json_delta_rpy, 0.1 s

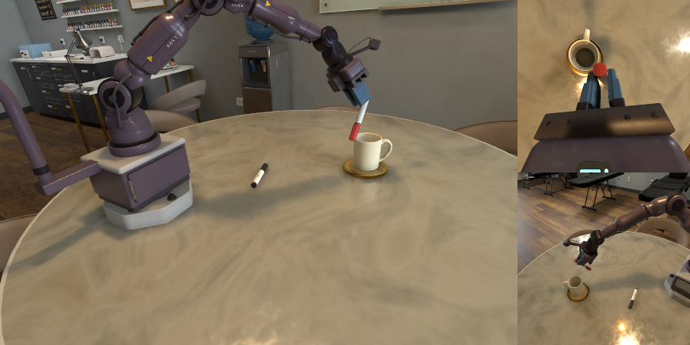R 460 394 236, 48 24 -84, 76 -59 26, 15. Camera 687 -428 462, -51 72 -47, 84 54 -8

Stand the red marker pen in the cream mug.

{"arm": {"position": {"x": 10.1, "y": 18.2, "z": 0.6}, "rotation": {"roll": 3.7, "pitch": 1.0, "yaw": -1.5}, "grip": 0.00}}
